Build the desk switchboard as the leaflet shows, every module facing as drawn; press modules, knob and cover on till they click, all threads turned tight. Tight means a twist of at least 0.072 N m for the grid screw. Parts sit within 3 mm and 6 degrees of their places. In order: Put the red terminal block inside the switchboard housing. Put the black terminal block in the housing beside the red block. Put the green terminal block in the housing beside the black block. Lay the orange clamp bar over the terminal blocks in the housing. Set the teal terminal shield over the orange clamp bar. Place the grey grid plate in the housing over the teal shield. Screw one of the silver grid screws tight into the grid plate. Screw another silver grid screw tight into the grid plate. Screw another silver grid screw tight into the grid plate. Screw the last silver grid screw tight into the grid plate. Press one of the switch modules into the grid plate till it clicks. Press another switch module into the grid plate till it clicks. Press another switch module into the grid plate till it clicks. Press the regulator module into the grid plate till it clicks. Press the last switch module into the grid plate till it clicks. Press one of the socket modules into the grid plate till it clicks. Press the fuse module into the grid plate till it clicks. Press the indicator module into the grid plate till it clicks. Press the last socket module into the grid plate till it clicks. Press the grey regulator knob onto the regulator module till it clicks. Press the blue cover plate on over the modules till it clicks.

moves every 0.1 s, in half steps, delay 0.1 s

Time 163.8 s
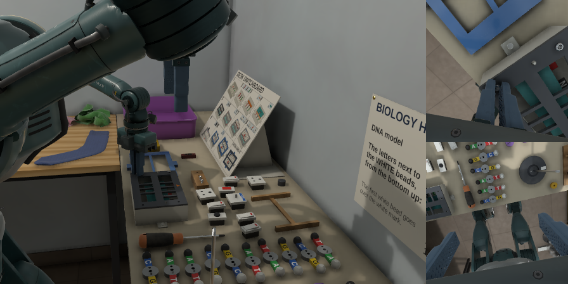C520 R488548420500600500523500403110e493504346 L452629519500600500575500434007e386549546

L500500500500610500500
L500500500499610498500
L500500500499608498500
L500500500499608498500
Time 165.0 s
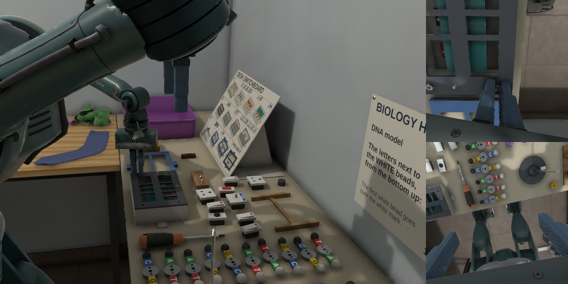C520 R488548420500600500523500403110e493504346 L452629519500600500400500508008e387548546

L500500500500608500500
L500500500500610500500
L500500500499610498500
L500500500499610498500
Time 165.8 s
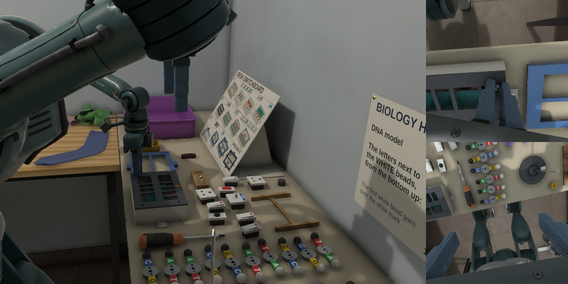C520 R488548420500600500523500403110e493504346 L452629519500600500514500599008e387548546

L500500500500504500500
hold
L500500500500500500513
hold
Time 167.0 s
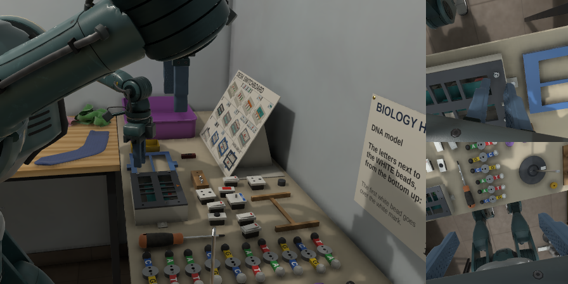C520 R488548420500600500523500403110e493504346 L455621520500600499511501599021e387547546

L578494517500396500500
L580500516500394500500
L580500516500392500500
L580500516500392500500
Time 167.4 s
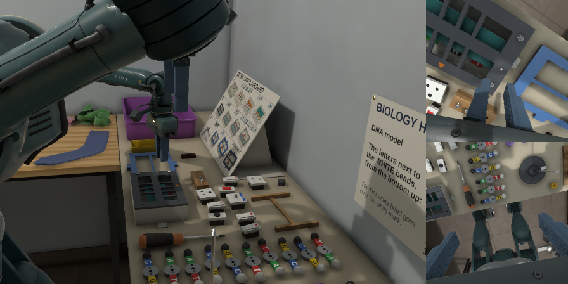C520 R488548420500600500523500403110e493504346 L471619523500600499439501580021e400558545

L580498518502394499500
L578500517502394499500
L571506515500400500500
L549522511500432500500
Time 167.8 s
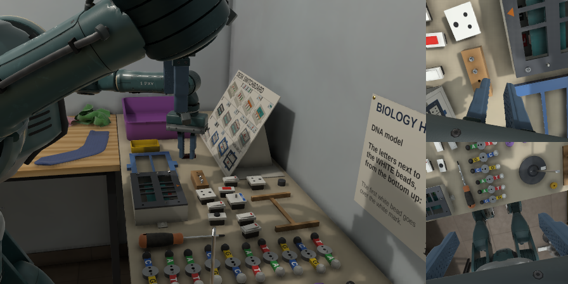C520 R488548420500600500523500403110e493504346 L488619527500600500400500510021e415567541

L528534504501468498500
L511524503501488498500
L502508501
hold
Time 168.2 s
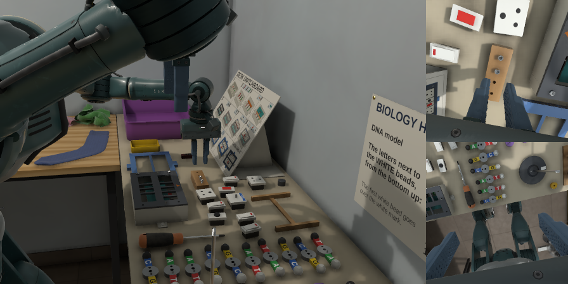C520 R488548420500600500523500403110e493504346 L495624529500600500403500476021e421570537

hold
L501524498
L503546495
L501550496
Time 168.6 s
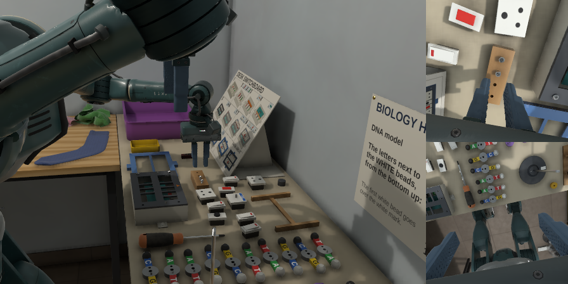C520 R488548420500600500523500403110e493504346 L496628528500600500403500476021e421571537

L501542498
L499526498
L500508500
hold
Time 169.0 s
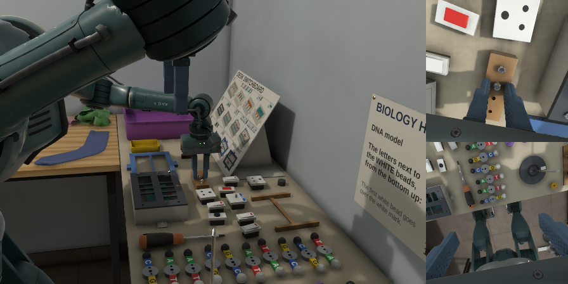C520 R488548420500600500523500403110e493504346 L496635528500600500403500477021e422574535

hold
L500498500501500502480
hold
L500500500500500500500
hold
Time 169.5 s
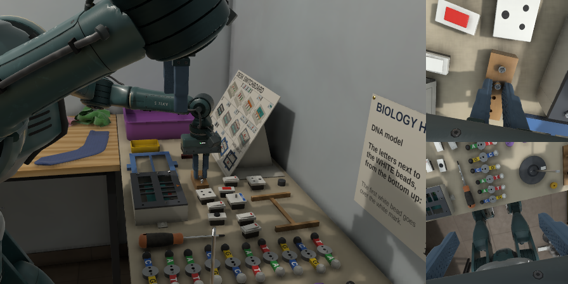C520 R488548420500600500523500403110e493504346 L496635528499600500403499477011e422574535

hold
hold
L500496500
L499476498
L498450494500498500500
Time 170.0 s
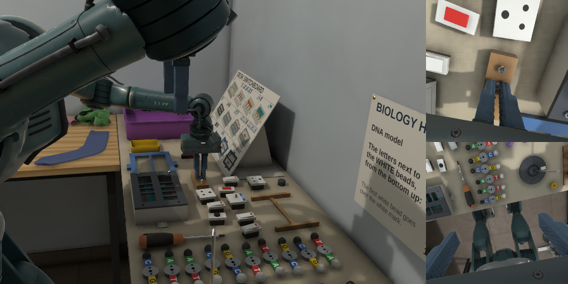C520 R488548420500600500523500403110e493504346 L496635528500600500403500477008e422574535

L494438481500482500500
L490440465500460500500
L489456463500432500500
L490474465500408500500
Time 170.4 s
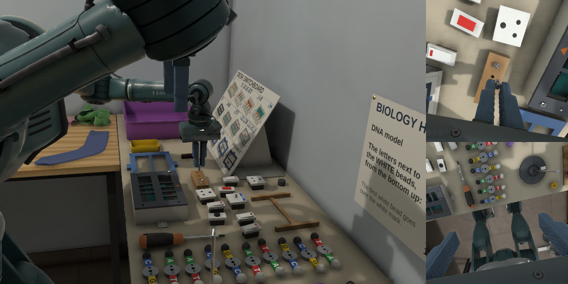C520 R488548420500600500523500403110e493504346 L495623524500600500408500462008e421571537

L491488463498398501500
L490492459498396501500
L489496455500396500500
L489498453500396500500
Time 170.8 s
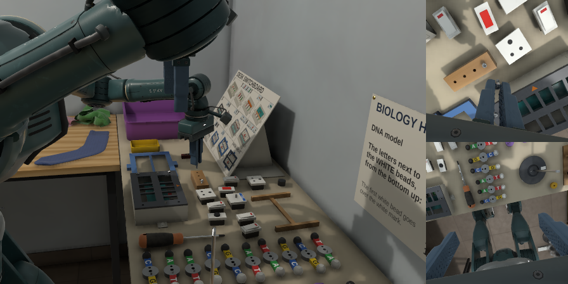C520 R488548420500600500523500403110e493504346 L493618515500600500457500410008e422573536

L486500452498396501500e505514490
L487500449498396501500e506508492
L487500449500396500500e508504493
L486502450500396500500e512496499
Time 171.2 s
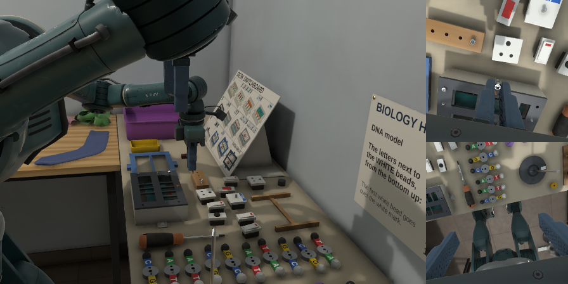C520 R488548420500600500523500403110e493504346 L490618505500600500534500406008e423577533

L488500451498396501500e513498496
L488500451498396501500e515500494
L488500451500396500500e517494495
L488500451500396500500e516506489
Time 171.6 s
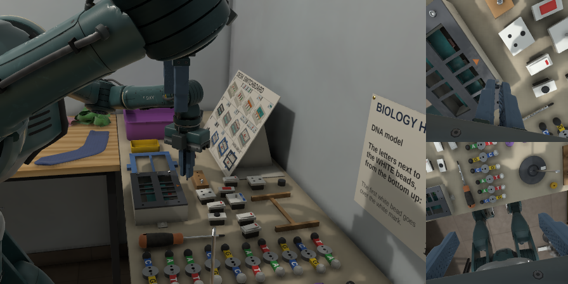C520 R488548420500600500523500403110e493504346 L488618493499600501591501458008e426577532

L487504456498396501500e511522480
L488510460498404501500
L494520471500436500500
L496528480500468500500
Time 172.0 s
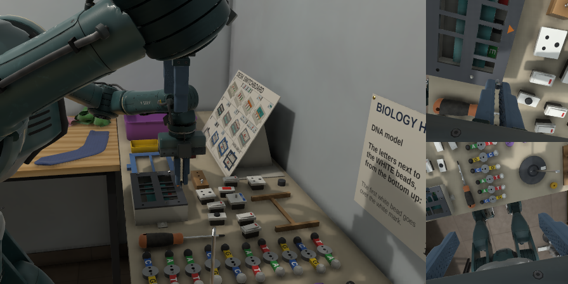C520 R488548420500600500523500403110e493504346 L485619483499600500594501533008e429580529

L497520490
L499508498500496500500
hold
hold
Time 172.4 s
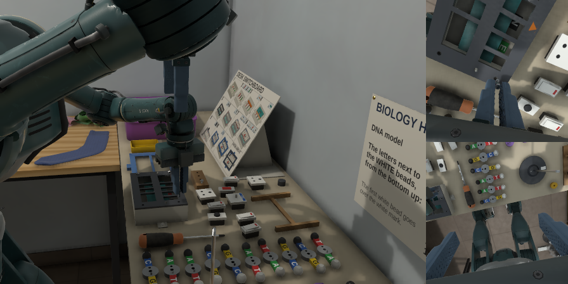C520 R488548420500600500523500403110e493504346 L485623481499600501588501547008e429583527

L499508496
L500516492498500499500
L500512494
hold
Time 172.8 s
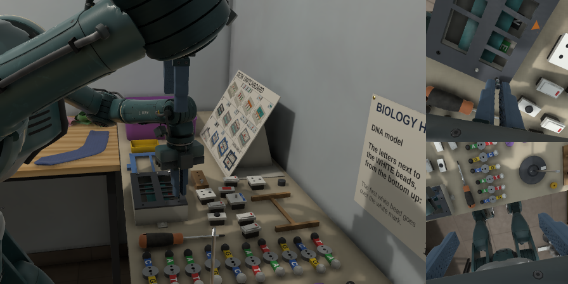C520 R488548420500600500523500403110e493504346 L485625480499600500588501547008e428584526

hold
L498502501501500502500
hold
L500506500
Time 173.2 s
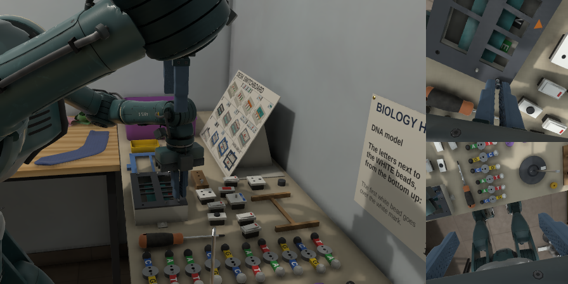C520 R488548420500600500523500403110e493504346 L485626480499600500588501547008e428584526

L500510500
L499512498
L500512500
hold
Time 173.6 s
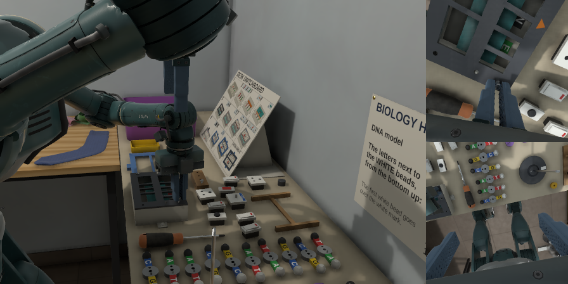C520 R488548420500600500523500403110e493504346 L485628480499600500588501547008e428585526

hold
hold
L500502500
L500506500
L500508500
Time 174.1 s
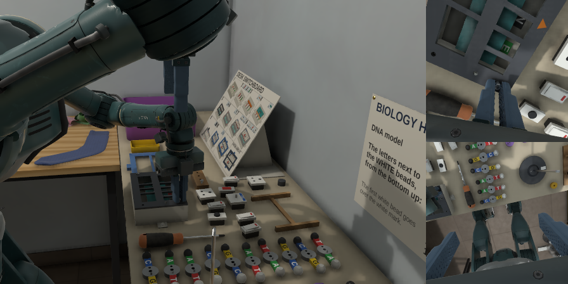C520 R488548420500600500523500403110e493504346 L485629480499600501588501547008e428585526

L499506498
hold
hold
L497506497498550501500
L495506497500598500500
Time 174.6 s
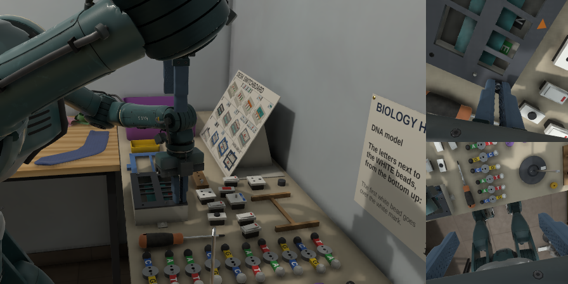C520 R488548420500600500523500403110e493504346 L485629480499600500590501543008e427585526

L495506497500614500500
L496506499498616501500
L496506499498618501500
L496506499500618500500
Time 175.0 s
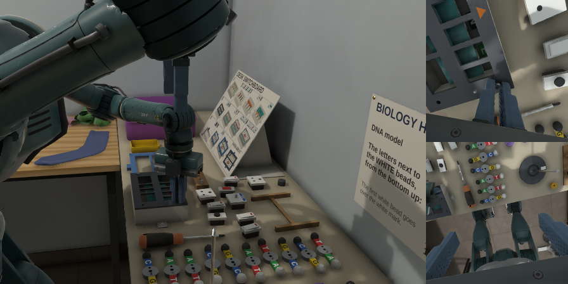C520 R488548420500600500523500403110e493504346 L484629480499600500592501460008e428580529

L496506501500616500500
L496506501500616500500
L496506501500616500500
L498506501501618502500
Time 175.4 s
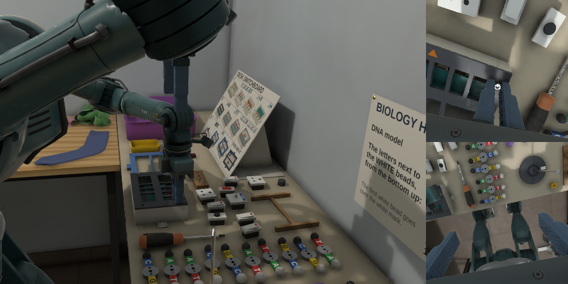C520 R488548420500600500523500403110e493504346 L484629481500600500527500404008e429575531

L498506501501618502500
L498506501498616501500
L498506501498616501500
L498506501498618501500
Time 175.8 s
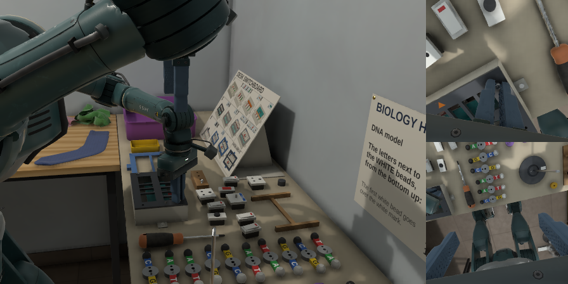C520 R488548420500600500523500403110e493504346 L484629481500600500443500418008e430571533

L498506499501618502500
L499506498501616502500
L499506498499616502500
L498504499498618501500
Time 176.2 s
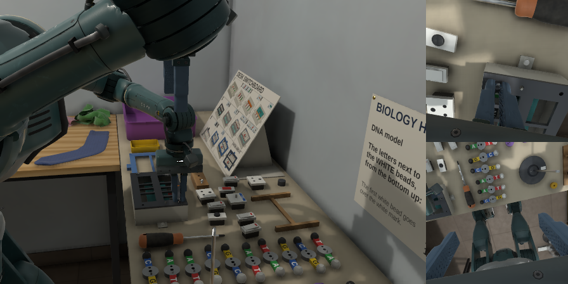C520 R488548420500600500523500403110e493504346 L485629482500600500400500491008e432568534

L497504497498618501500
L497504497499616502500
L497504497501616502500e513480501
L497504497501618502500
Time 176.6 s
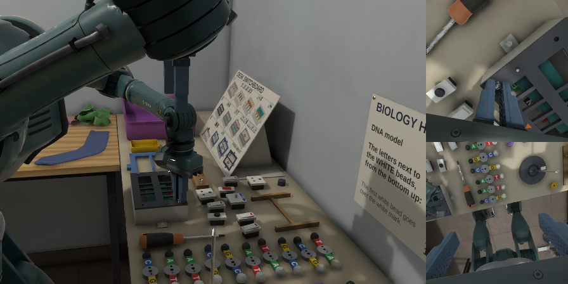C520 R488548420500600500523500403110e493504346 L485629481500600499429500571008e433565534

L497504497499618502500
L494504495499616502500
L494504495500616500500
L495504497500610500500
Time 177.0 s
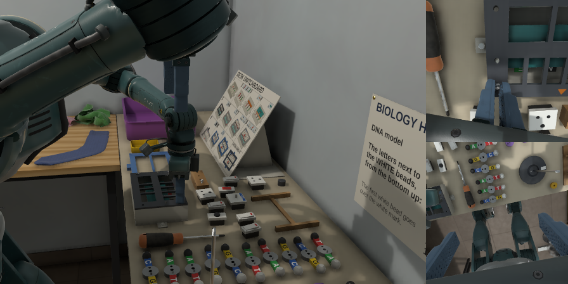C520 R488548420500600500523500403110e493504346 L486629481499600500510501600008e435561534

L493504498501568502500
L496504499501524502500
hold
hold
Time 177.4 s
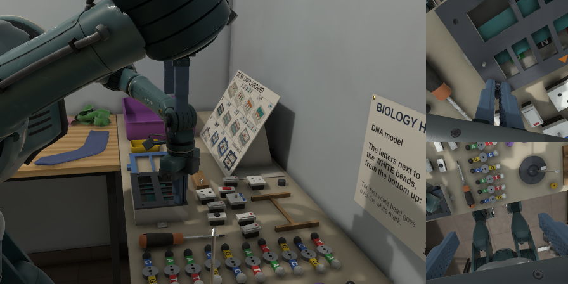C520 R488548420500600500523500403110e493504346 L486629480500600500549500587008e436559534

L496504499501500502510
L496504499501500502507
hold
hold
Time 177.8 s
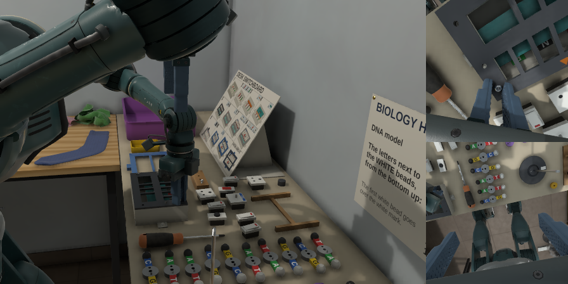C520 R488548420500600500523500403110e493504346 L485630480499600500549501587015e436560534

L498500501500492500500
L499500502500452500500
L499500502500408500500
L499500502500390500500
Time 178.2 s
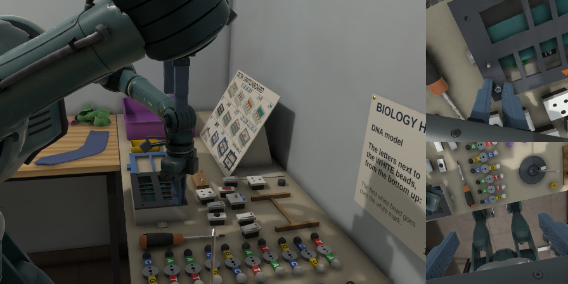C520 R488548420500600500523500403110e493504346 L485629480499600500525500597015e435560534

L498500501500386500500
L498500501501384502500
L498500499501384502500
L499500498500386500500
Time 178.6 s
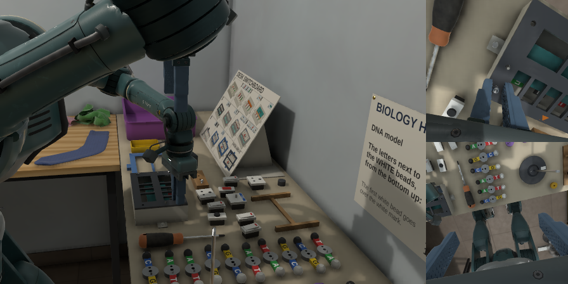C520 R488548420500600500523500403110e493504346 L484629481498600500442499582015e434563534

L500500500502386499500
L501500502502386499500e498508499
L502500499500386500500
L500500500500384500500
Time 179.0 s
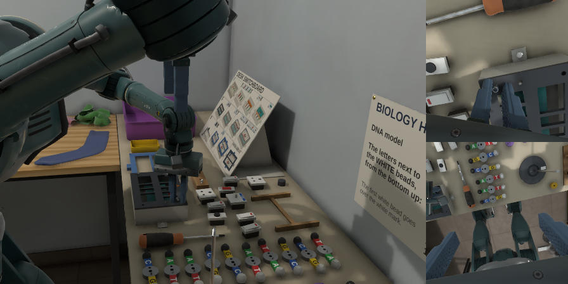C520 R488548420500600500523500403110e493504346 L484629481499600500400499508015e433566534

L500500500500384500500
L500500500500386500500
L500500500500386500500
L500500500500386500500
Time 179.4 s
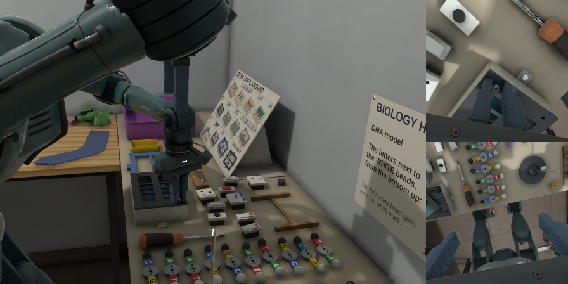C520 R488548420500600500523500403110e493504346 L484629481499600500430499428015e431569533

L502500499502386499500
L502500499502384501500
L499500498501384502500
L500500500500386500500
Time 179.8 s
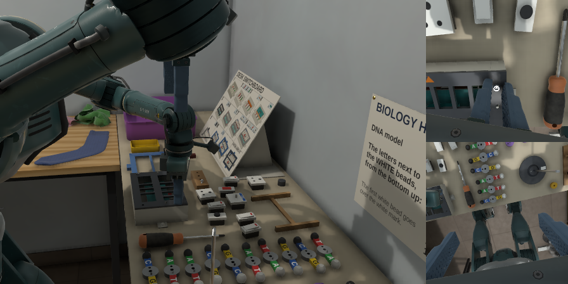C520 R488548420500600500523500403110e493504346 L484629481499600500511500401015e431574532

L500500500500386500500
L500500500500386500500
L502500499500386500500
L500500500500384500500e495516491
